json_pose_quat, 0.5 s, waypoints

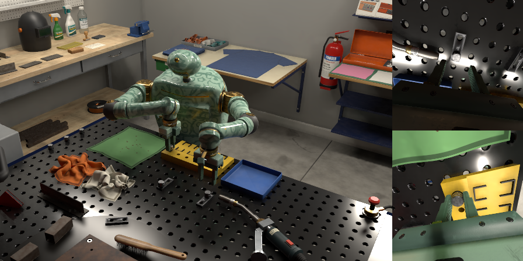R 427 21 60, 0 0 -100, -97 26 0, 25. L 673 280 96, 0 -1 -100, -27 -96 1, 50. Base. Camera 1964 664 1026, -84 -28 -47, -32 95 1
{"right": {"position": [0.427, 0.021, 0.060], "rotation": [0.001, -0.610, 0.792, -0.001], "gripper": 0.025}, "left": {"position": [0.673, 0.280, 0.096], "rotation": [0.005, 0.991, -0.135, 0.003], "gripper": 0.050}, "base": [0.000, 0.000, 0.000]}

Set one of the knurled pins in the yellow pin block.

{"right": {"position": [0.427, 0.021, 0.052], "gripper": 0.012}, "left": {"position": [0.673, 0.280, 0.097]}}
